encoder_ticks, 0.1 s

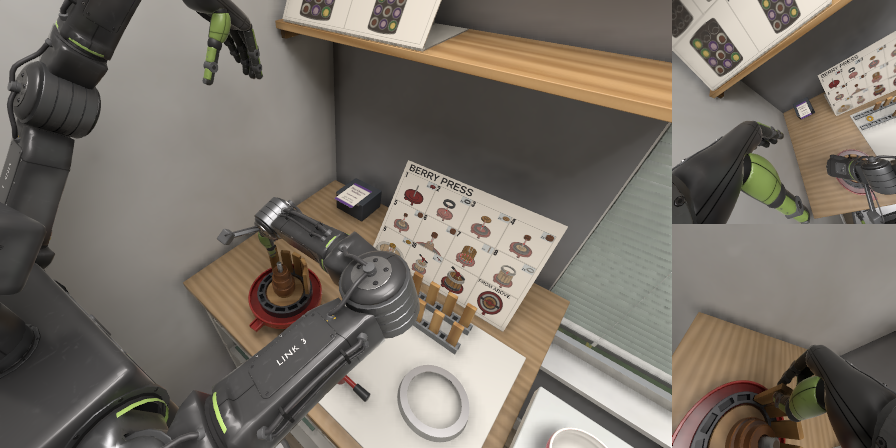R joints 104 20 -107 101 83 -41 28, 465 60 1023, 1 0 -100, 51 86 1, 0, tips 16 36 124, 16 56 125, 7 45 63, -10 42 56, -22 42 51. L joints 137 3 -86 29 96 -113 33, 500 93 1439, -22 -3 -97, -97 -9 23, 96, tips 15 12 123, 21 -106 124, 4 -106 125, -13 -107 122, -28 -104 102. Torso joints 458. Base. Camera 107 -417 1651, 58 43 -69, 58 -81 -2
3237,2278,828,3198,2997,1579,2366,0,16,36,124,16,56,125,7,45,63,-10,42,56,-22,42,51,3606,2081,1070,2376,3136,762,2419,96,15,12,123,21,-106,124,4,-106,125,-13,-107,122,-28,-104,102,458,0,0,2048

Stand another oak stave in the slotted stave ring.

3239,2273,813,3197,2993,1593,2372,0,17,45,120,18,47,121,7,45,63,-10,42,57,-21,41,51,3604,2088,1071,2391,3137,764,2427,96,15,12,123,21,-106,124,4,-106,125,-13,-107,122,-28,-104,102,460,0,0,2048
